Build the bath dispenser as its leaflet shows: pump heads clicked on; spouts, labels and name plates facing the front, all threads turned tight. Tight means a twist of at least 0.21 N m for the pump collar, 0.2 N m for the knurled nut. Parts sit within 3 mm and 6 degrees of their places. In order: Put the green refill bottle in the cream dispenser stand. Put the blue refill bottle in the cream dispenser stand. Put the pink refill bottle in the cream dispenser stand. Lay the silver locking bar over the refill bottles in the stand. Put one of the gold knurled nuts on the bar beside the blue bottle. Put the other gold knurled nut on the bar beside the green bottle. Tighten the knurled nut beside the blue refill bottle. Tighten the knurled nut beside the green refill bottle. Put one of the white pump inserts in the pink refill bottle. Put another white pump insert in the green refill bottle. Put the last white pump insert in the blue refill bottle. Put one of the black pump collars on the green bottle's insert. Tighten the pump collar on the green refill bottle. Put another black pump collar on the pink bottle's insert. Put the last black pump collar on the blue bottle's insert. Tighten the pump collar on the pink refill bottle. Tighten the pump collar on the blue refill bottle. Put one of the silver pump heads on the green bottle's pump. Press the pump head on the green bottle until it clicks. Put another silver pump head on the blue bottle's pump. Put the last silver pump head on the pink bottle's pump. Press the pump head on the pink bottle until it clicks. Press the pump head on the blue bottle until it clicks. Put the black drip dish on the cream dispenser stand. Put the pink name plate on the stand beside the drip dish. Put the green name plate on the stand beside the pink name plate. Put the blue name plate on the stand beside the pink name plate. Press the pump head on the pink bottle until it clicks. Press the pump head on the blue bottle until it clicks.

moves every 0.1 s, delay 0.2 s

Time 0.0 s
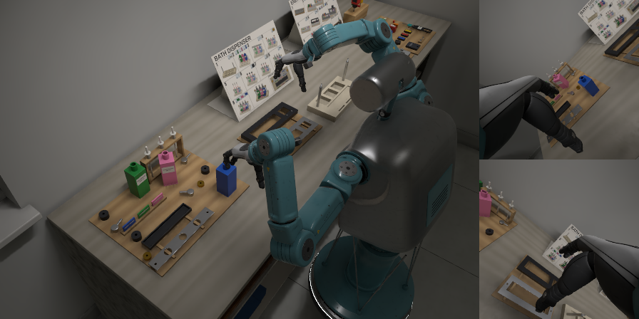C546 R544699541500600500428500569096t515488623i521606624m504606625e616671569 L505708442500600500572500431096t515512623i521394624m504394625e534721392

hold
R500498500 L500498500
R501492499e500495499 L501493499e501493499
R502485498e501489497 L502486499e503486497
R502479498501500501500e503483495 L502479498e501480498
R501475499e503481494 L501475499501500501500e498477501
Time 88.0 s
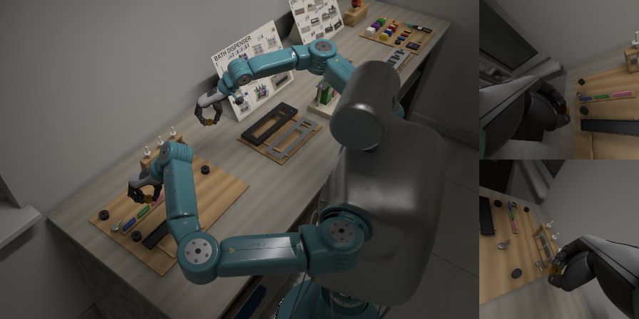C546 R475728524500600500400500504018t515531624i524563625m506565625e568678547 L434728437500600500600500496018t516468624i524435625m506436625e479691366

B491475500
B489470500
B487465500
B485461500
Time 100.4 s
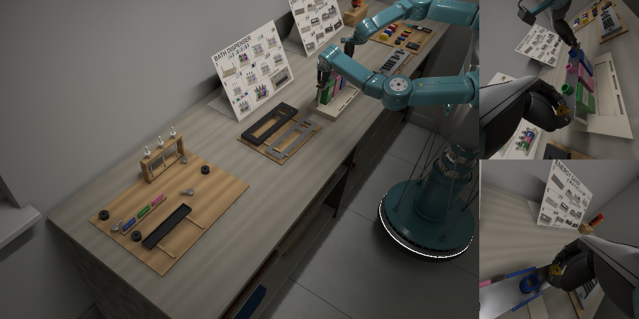C546 R625745655500600500501500600020t516529624i523564625m506565625e689688663 L588745605500600501502501400020t515471624i523436625m506436625e632700528

R501500501500467500500i500502500m500502500 L500500499500456500500
R501500501500460500500 L500500500501455500500i500499500
R500500501499455500500 L500500501501453500500
R500500500499449500500i500499500 L500499501500449500500
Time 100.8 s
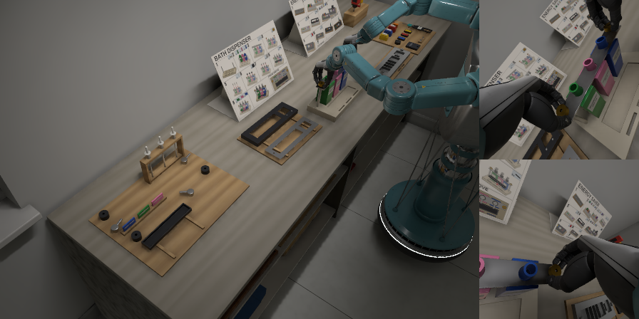C546 R625745655501600500462500592025t516527624i523566625m506567625e693686671 L588745605500600499555499416024t516472624i523433625m506433625e632699520

R501500500499446500500t500499500i501500500 L500499501500445500500m500500499
R501499501499445500500i500501500 L500499501500444500500
R500499501499448500500i500501500 L499500500500447501500i500502500
R500500501499453500500e518499514 L499500500500452501500
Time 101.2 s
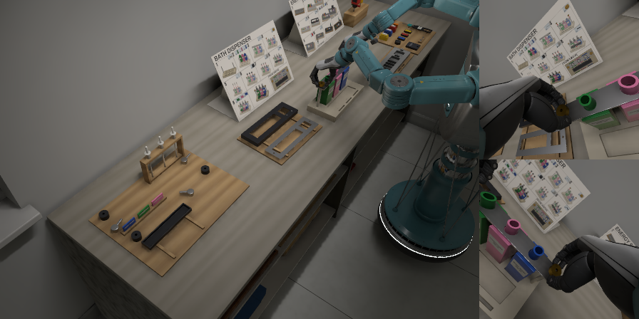C546 R625745655501600500409501541025t516527624i524567625m506567625e705684685 L588745606500600500597500476024t516472624i523433625m506433624e632698527

R500500501499458501500 L500500500500457500500m500501501
R499499501499472501500e505497503 L501500500500472500500
L501500500499489500500t500500499m500501500
Rm500501500
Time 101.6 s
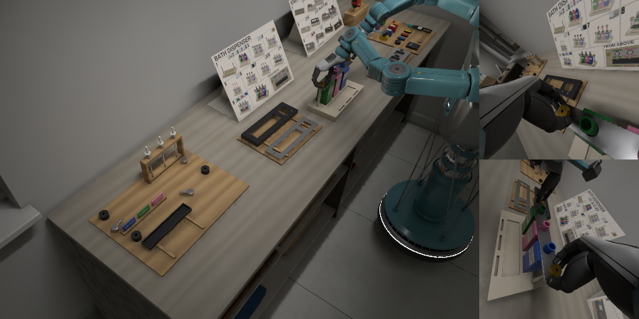C546 R626745656501600500403501477026t516526624i524567625m506568625e713685692 L588744606500600500591500541024t516473624i523434625m506433625e636699545

R500500499t499499500i500501500
L500501500500500500500
hold
Rt500504500i500496500m500496500 L500500500t499498501i500499500m500502501
R500500500500501500500i500496500m500495500 L500500500500501499500m500503501
R500500500500502500500t500504500m500495500 L500500500500502499500t500497501m500503501
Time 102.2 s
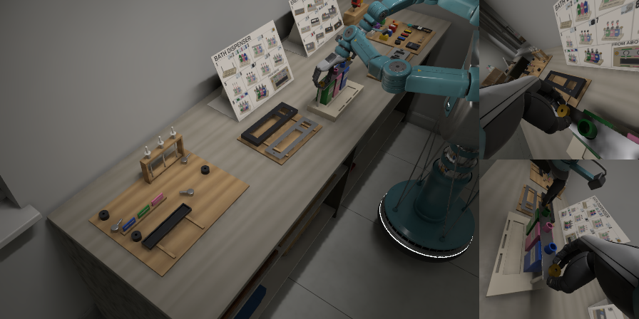C546 R625745656501600500404501472028t515526624i524568625m506568625e713684692 L588745606499600500589501546024t516473623i523434625m506434624e637698549

R500500500500503500500t500499500i500501500m500495500 L500500500500503500500t500498500i500499500m500499500
R500500500500509500500t501507498i500497499m500497498 L500500500500509500500t501491497i500503499m500503498
R501501500501522500500t502518495i499492498m500493497e498503499 L500501500500525500500t502481494i499508498m500509496e491499473
R501500500501534500500t502519494m499493496 L499501499501538500500t503473489i499513496m499514494
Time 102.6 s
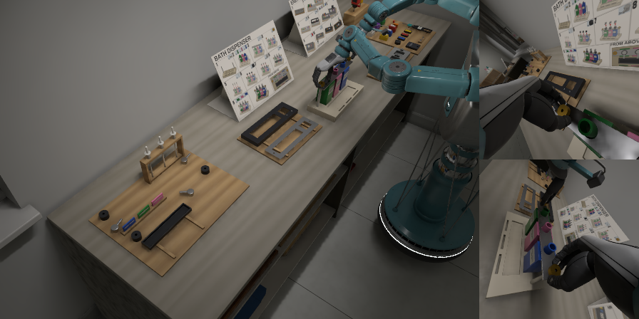C546 R625745656501600500403501475022t515528624i524565625m506564626e713683692 L588744606500600500590500543022t515472625i523433625m506435626e637698548

R500500499500543500500t502516495i499492498m499492497 L499500499501546500500t502474490
R499500499500548500500t502518494i498490497m499490496 L499500499500552500500
R499500499500550500500t503520493i498488496m500489495 L499500500500555500500i498511497e496499459
R499500499501550500500t503523491i498487496m500488495 L499500500500555499500
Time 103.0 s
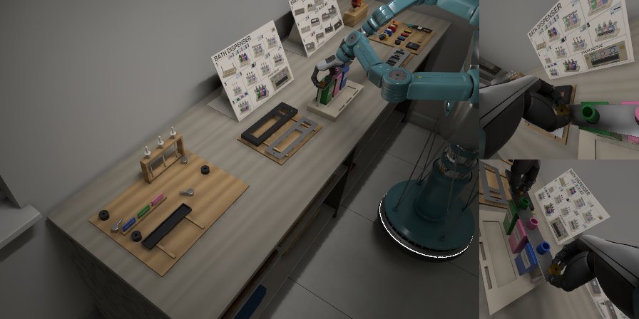C546 R626745656501600500402501519018t515531624i524565625m506564625e710684690 L588745606500600500600500496018t517469624i524436624m506437624e633699533

R499500500501547500500t503525491i498487496 L499500500501551499500e500497480
R499500500501543500500 L499500500501547500500
R499500500500541500500t504525490 L499500500501544500500
R499500500500541500500 L500500501500544500500
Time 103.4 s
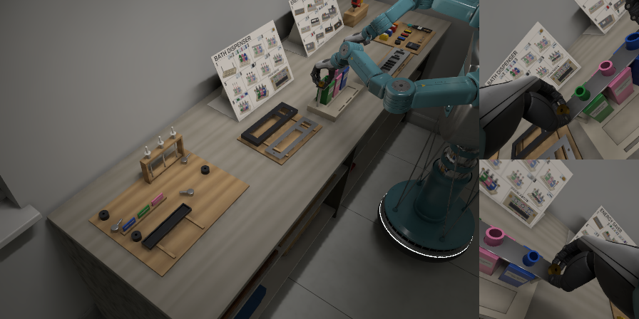C546 R625745655500600500438500579018t514531624i524564625m506563624e699684679 L588745605501600499568499427018t516469624i523435625m505437624e631698520

R499500500500540499500 L500500501500543500500
R499500500500527499500 L500500501501530500500t500475490
R499499501500511500500 L501500501501513500500
R500499501
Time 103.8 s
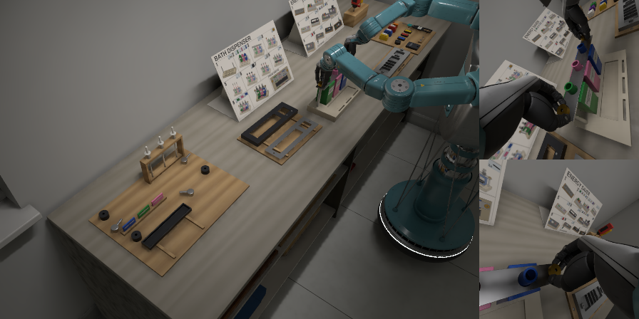C546 R625745655500600500493500600018t514531624i524564625m506563625e690686665 L587745605500600500511499401018t517469624i523435625m505437624e632700526

hold
Rt504521493i499489497m499490496 Lt501479492i499510497m500509496
Rt502509498i499496499m500496499 Lt500491498i500504499m500504499
R500500501500498499500t500499500i500501500m500501500 L501500501499497501500t500501500i500499500m500499500
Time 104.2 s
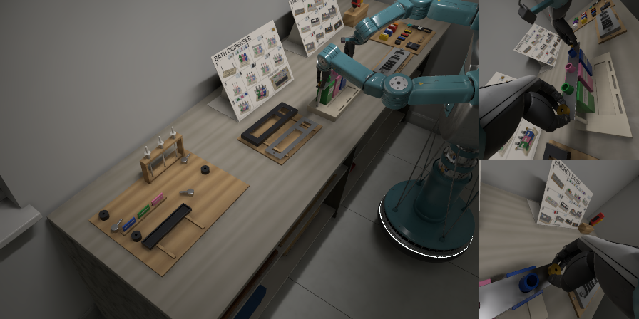C546 R625745655500600500503500600018t514531624i524564625m506563625e689687663 L587745605501600501500501400017t515468624i523435625m505437624e632700529

R500500501500490499500t500499500 L501500501499483501500t500501500m500499500
R500500500500480500500t500499500i500502500m500502500 L500500500499467500500t500501500i500498500m500498500e498495474
R500500500499472500500t500499500i500502500m500502500 L501500500500459500500t501501500i500497500m500498500
R500500501499465500500t500498500i500503500m500503500 L501500501500457500500e500496486
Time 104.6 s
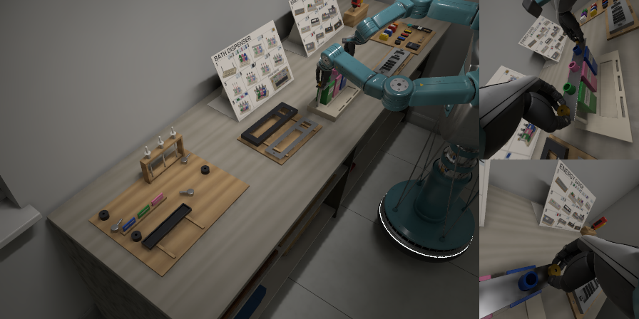C546 R625745655501600500493500600022t514528624i524565625m506564625e689686664 L587745605500600500517500401022t514471624i524434625m505435625e632700526

R501500500500460500500i500502500 L501500501501457500500
R501500500500454500500i500500499 L500500500501454500500i500501500
R500500500499450500500i500498500 L500499500500449500500t500502500m500499500
R501501501499447500500t500499500i500499500 L500500501500446500500i500501500m501499500
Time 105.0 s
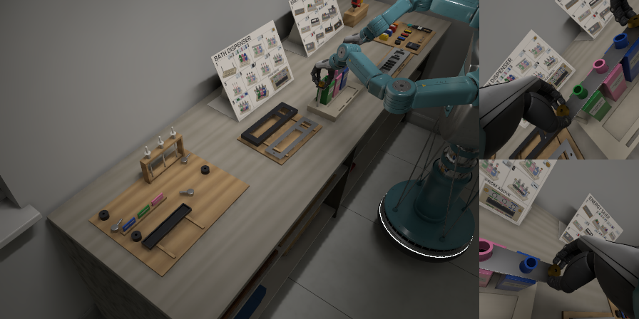C546 R625745655500600500443500582026t514527624i524568625m506567625e697684676 L588745605500600500571500430024t515472624i524432625m505434625e631698520

R501501501499446500500t501499500i500500501 L500500502500445500500m501499500e504497542
R500500501499450500500i500501500m500501500e523496519 L499500501500449500500
R500500501499456500500 L499499500499455501500
R499499501499462500500 L500500500499461500500i500499500
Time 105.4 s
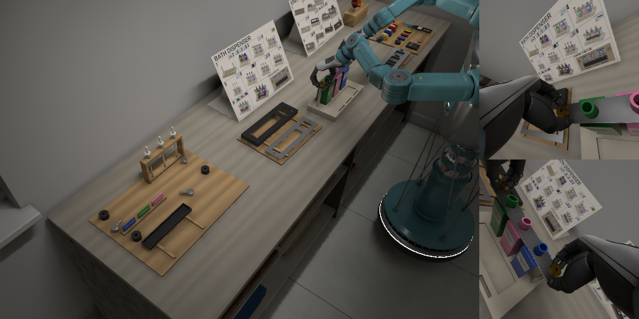C546 R626745655501600500402501518027t514526624i524567625m506568625e709683689 L588745606501600500600499500026t515474624i524433625m506433625e632697532

R499500501499475500500 L501500500500474500500m500499500
R499500501500489501500 Lt500501500
L500500499500498500500
R500500499500500500500
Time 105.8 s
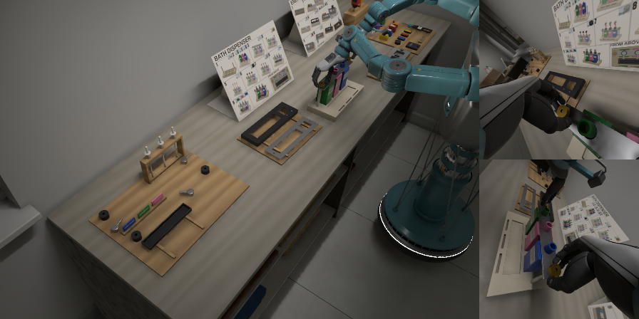C546 R625745656501600500404500473028t515526624i524568625m506568625e713684692 L588745606500600500589500545027t515474624i524432625m506432625e636697548

Rt500501500m500499500 Lt500499500m500501500
R500500500500501499500t500504500i500496500m500495500 L500501501500501500500t500496500i500503500m500504500
R500500500500502500500 L500501500500502500500
R500500500500503500500t500504500i500496500m500495500 L500500500500503500500t500496500i500503500m500504500
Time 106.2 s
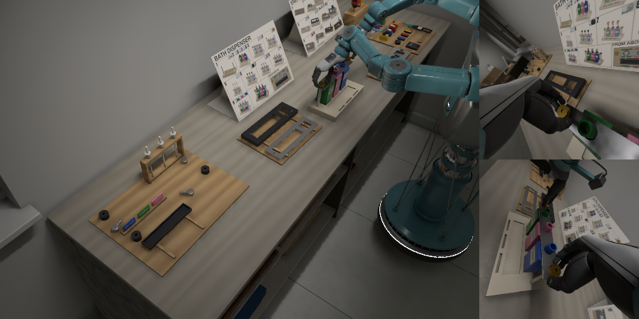C546 R625745656500600500404500472027t515526624i524568625m506568625e713684692 L588745606500600500589500546027t515474624i524432625m506432625e637697548

R501500500500504500500t500504500i500501500m500501500 L500500500500504500500t500496500i500503500m500499500
R501500500500514500500t501507498i499497499m500496498 L500500500500516500500t500501500i500503500m500498500
R500501500500528500500t502517494i499491497m500491496 L500500500500531500500i500504500e490499467
R500500499501538500500t503525490i498485495m499486494 L500500499500541500500t500493498i500502499m500505499
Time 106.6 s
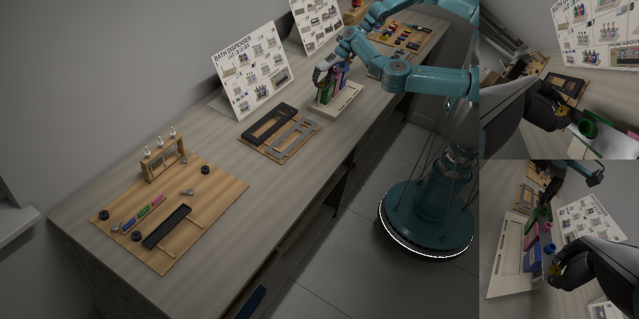C546 R625745656500600500402500478022t515530624i524566625m506566626e713684692 L588745606500600500592500540021t515471624i524435625m506434625e636697547

R500500498500545500500 L500500498500548499500t501480494i499506498m500510497
R499500499500549500500t504524491i497486496m499487495 L501500499500552499500t503471489i498511496m499514495
R499499499500550500500m500488495 L500500499500554500500i498512496e498499462
R499499499501549500500i498486496 L499500499501554500500t502474490i498513496
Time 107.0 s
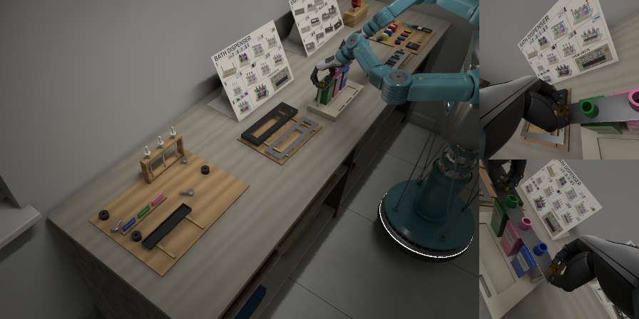C546 R626745656500600500406501535017t514532623i524565625m506563624e709681689 L588745606501600499598499478019t516470624i524436625m506436625e632698532

R499499500501546500500 L499500499501549500500e499497485
R499500500500542500500 L498500499501545500500t501475490m500513495
R499500500500541500500 L498500500500544500500
R499499500500541499500 L498500500500544500500
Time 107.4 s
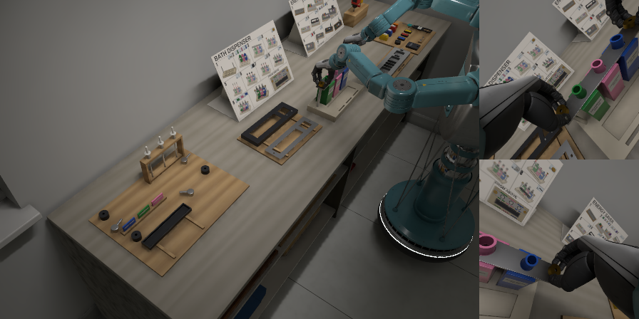C546 R625745655500600500450500587017t514531624i524564625m506562624e698681677 L588745605500600499556500417017t517468624i524436625m505436625e631697520

R499499500500536499500t506526490 L498500500500539499500
R500500500500521500500 L499500500501523499500
hold
Lt499474490m500512495
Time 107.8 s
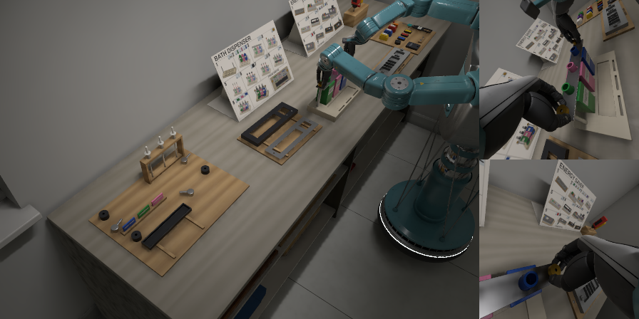C546 R625745655500600500501500600017t513531624i524564625m506562624e689685664 L588745605500600500502500400017t517469624i524436625m505436625e632699527

L499500501
hold
hold
hold
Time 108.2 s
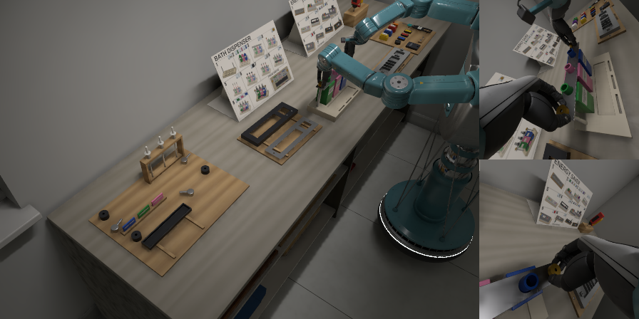C546 R625745655500600500503500600017t514531624i524564625m506562624e689685663 L588745605500600500499500400017t517469624i524437625m506436625e632699529

hold
R499499501
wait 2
L500500500
hold
Rt506526490m500490496
hold
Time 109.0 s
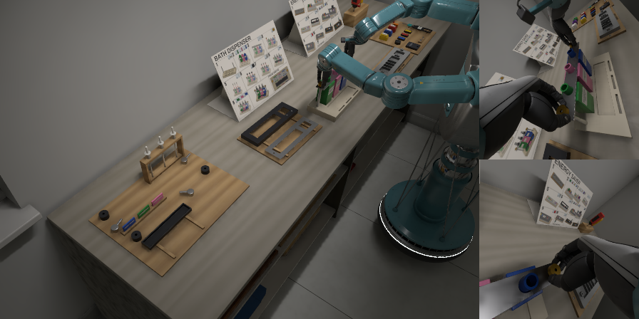C546 R625745655500600500503500600017t514531624i524564625m506562624e689685663 L588745605500600500499500400017t516469624i524437625m506436625e632699528

Rt505520493i498490497m500492497 Lt499481493i499509497m500510496
R499499501500499500500t502507498i499496499m499497499 L499500501500499500500t500493498i500503499m500503499
R499499500500496500500t500499500i500501500m499500500 L499500501500495500500t500501500i500499500m500499500
R499499500500488500500t500499500i500501500m500501500 L499500500499480500500t500501500i500498500
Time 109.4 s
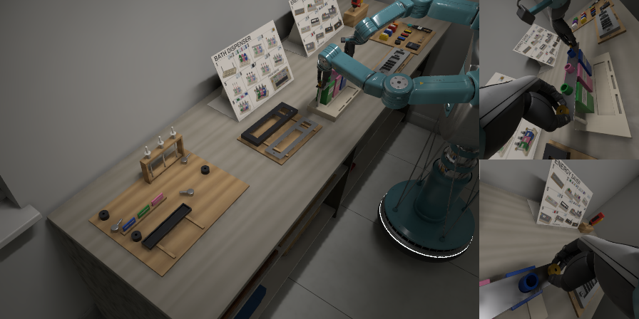C546 R625745655500600500503500600017t514531624i524564625m507562625e689685663 L588745605500600500500500400018t515469624i524437625m506436625e632699528

R499500500500480500500t500499500i500502500m500502500 L500500500499465500500t500501500i499498500m500498500
R500500500500471500500t500498500i500502500m500503500 L501500500500458500500t500501500i500498500m500498500
R500500500500463500500t500498500i500503500m500503500 L501500500501457500500t501502500i500497500m500498500
R500500500500458500500i500501500m500502499 L500500501501456500500i500498500m500498500
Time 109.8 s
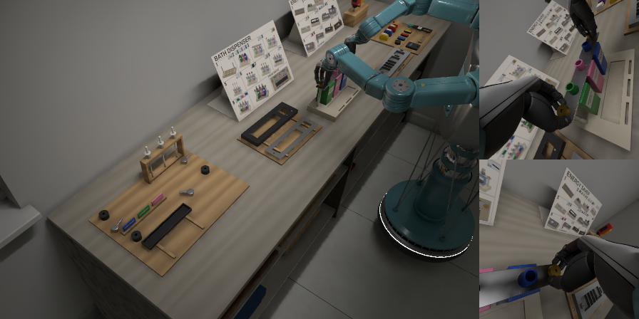C546 R625745655500600500481500598022t514528624i524566625m506565625e691684667 L588745605500600499534499406022t515471624i524434625m506433625e632699523

R501500501499454500500 L500500501500453500500t500501500m500499500
R501500501499450500500 L500499501500449500500t500502500
R501500501499447500500t500499500 L500500501500446500500t499502500
R500500500499446500500m500501501 L500500501500445500500
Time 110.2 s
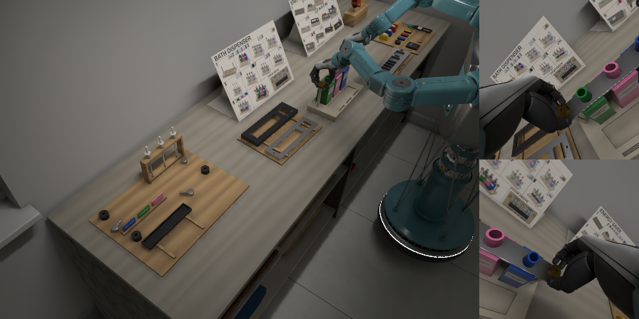C546 R625745655501600500426500567026t514527624i524568625m506567624e700681680 L588745605500600499585499447026t516473624i524432625m506431625e631696522

R500500500499451500500t501499500i500501500e520500517 L500500501500450501500m501500500
R500500501499457500500 L500500500500456500500
R499499501499464500500 L500500500499463500500
R499500501499478501500 L501501500499477500500
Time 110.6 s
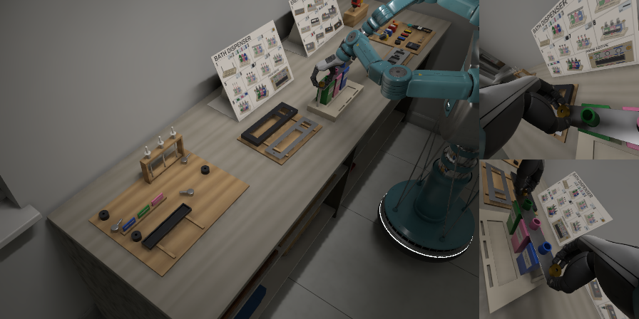C546 R626745655501600500400501499027t515526624i524568625m506568625e711681690 L588745606500600501598500519028t515475624i524432625m506431625e633697537

R499500501500491501500
Ri499500500
hold
hold
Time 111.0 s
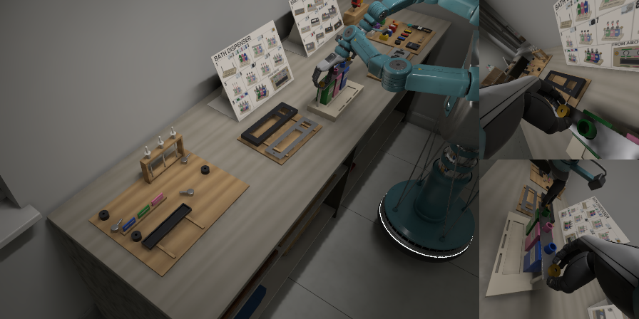C546 R625744656500600500404500472028t515526624i524568625m506568625e713683692 L588745606500600500589500546028t515475624i524432625m507432625e637697548

hold
R501501500
L499501500
hold
R500500500
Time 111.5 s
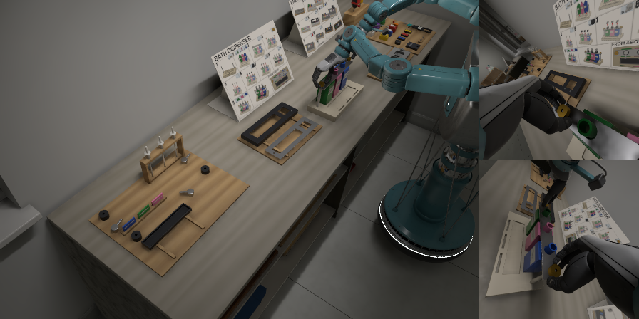C546 R625745656500600500404500472028t515526624i523568625m506568625e713683692 L588745606500600500589500546028t515475624i524432625m507432625e637697548

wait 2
R500500500500501500500t500504500i500495500m500495500 L500499500500501500500t500496500i500504500m500505500
R500500500500503500500 L500499500500502500500
R500500499500503500500t500504500i500495500 L500499499500502500500t500496500i500504500m500505500
R500500500500505500500t500504500i500501500m500501500 L501500499500505500500t500496500i500504500m499500500
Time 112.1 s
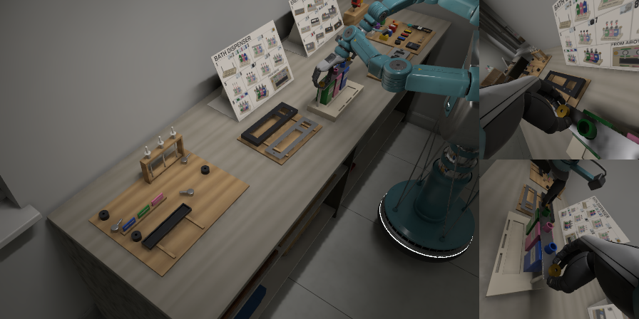C546 R625745656500600500404500473024t515527624i524567625m506566625e713683692 L588745606500600500590500545024t515473624i524434625m507434625e637697548

R501500500500517500500t500504499i500497499m500497499 L501500500500519500500t500495499i499502500m500503499e493498479
R501500500500530499500t502514496i499492498m500492497 L500500500500534500500t501485496i499507498m499508497
R500500499500539500500t502518494i498488497m500489496 L500500499500543499500t501482494i498509497m500511496
R500500499500546500500t503518494i498487496m500489495 L500500499500549499500t501481494i498510497e492500455
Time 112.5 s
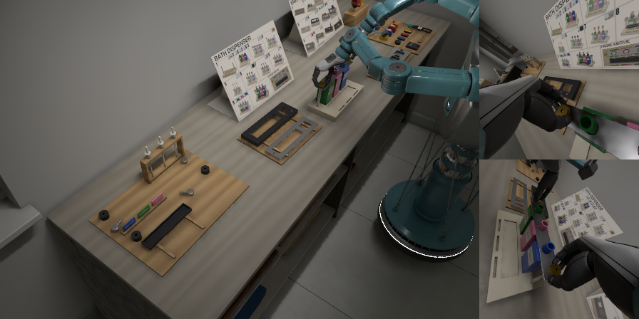C546 R626745656500600500400500491021t515530624i524566626m506566626e713682691 L588745606500600500597500526020t516470624i524435626m506435626e635697544

R500500499500549500500t503520493i498487496m500489495 L500500499500553499500t501479492i498510496m500511495
R500500499501550500500t503523491i498486495m499488495 L500500499501554500500t501477491i498512496m500512495
R500499499501549500500t503524490i497485495m499488495 L500500500501552500500t501476490m499513494e500498474
R500499500500545500500 L500500500501548500500
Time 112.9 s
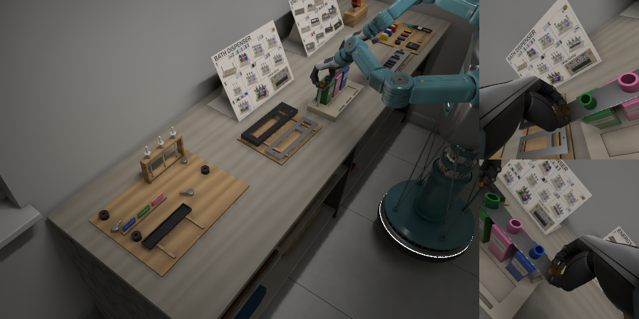C546 R625745655501600499416501554018t515531624i524564625m506563625e706680686 L588745605500600499589499455017t516469624i524436625m506436625e631697526

R500499500500542500500i497486495 L500500500500545499500t501477491
R500499500501540500500 L500500500500544499500
R500499500501540500500 L499500500500544500500
R500499500500532500500 L500500500501536501500
